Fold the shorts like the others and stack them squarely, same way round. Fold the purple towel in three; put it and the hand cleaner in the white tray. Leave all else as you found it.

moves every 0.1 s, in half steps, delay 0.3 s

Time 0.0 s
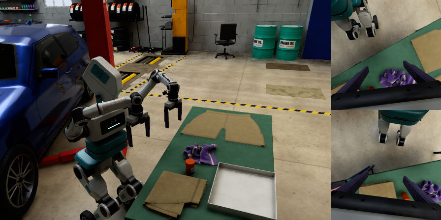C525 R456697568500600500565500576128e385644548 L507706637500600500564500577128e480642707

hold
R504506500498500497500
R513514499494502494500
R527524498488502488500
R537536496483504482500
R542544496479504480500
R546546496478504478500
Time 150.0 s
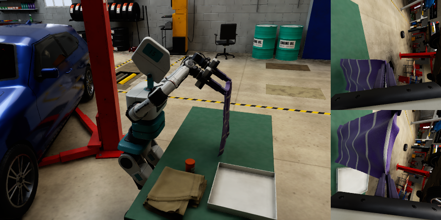C525 R584636599580553471550415482007e486626562 L602636649580553471549415482005e543625739

hold
hold
hold
hold
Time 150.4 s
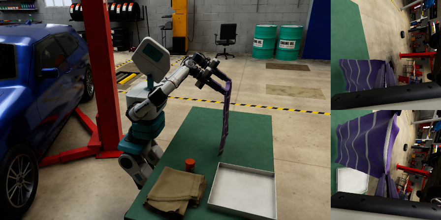C525 R584636599580553471550415482007e486626562 L602636649580553471549415482005e543625739

hold
hold
hold
R510502497 L509500499
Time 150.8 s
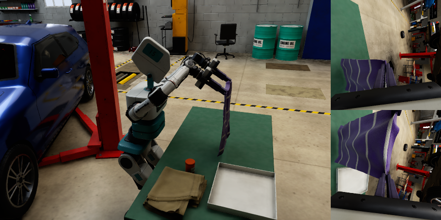C525 R584636599580553471550415482007e486626562 L602636649580553471549415482005e543625739

R518504492 L520502498
R530508487 L535510496
R537514485 L541516494
R536524486500500500500 L539524495
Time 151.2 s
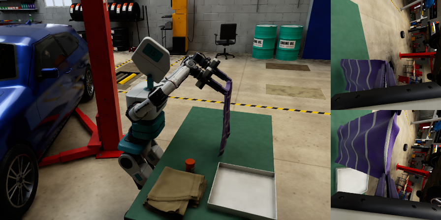C525 R585636598580553471549415482007e486626563 L603636649580553471549415482005e543625739

R526530489 L530528499500500500500
R496532500501500502500e496504493 L500532507499500503500
R467532510500500504500 L468532517500500504500e497500523
R452526517501500506500 L452526521503500505500e493496523
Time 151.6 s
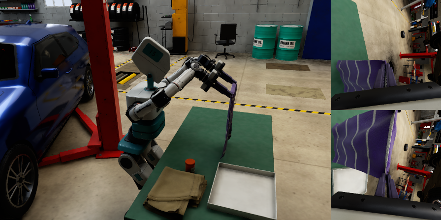C525 R593641596580553471550415482007e490628563 L611641648580553471550415482005e546628737

R449524516504502507500 L451524520504500507500e492496518
R452524517504502507500 L453524519502500508500
R450524518503500510500 L451524520503498510500
R452526517502500511500 L454526520503498510500
